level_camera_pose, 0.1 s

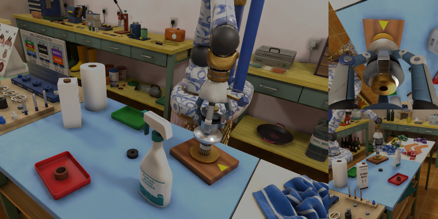R 160 365 606, 0 100 -1, -98 0 -19, 46, tips 0 -31 146, 28 16 147, -26 15 146. Base. Camera 502, 3 47 88, 100 -6 0
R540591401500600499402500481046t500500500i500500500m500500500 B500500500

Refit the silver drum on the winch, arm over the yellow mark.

R540592402500600499402500481031t500521492i472483486m526485486
